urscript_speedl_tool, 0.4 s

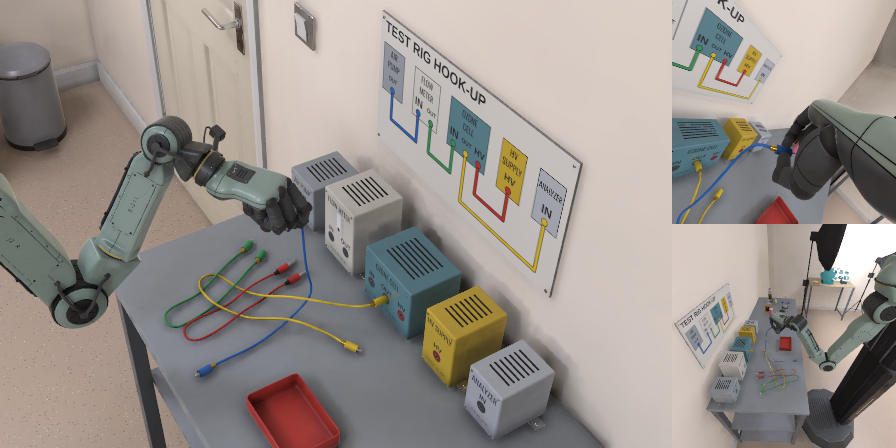R -71 1058 1163, 44 89 -15, 80 -46 -40, 0, tips 22 42 128, 25 68 130, 8 53 76, -13 51 68. Base. Camera 1366, 0 67 74, 100 -1 0

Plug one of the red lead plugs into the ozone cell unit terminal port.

speedl(in_tool([0.108, 0.141, -0.163, -0.23, 0.46, -0.76]), a=5)
rq_move(254)
set_thumb([0.000, 0.000, 0.000])
set_index([0.000, 0.000, 0.000])
set_middle([0.000, 0.000, 0.000])
set_ring([0.000, 0.000, 0.000])
set_base([0.000, 0.000, 0.000])
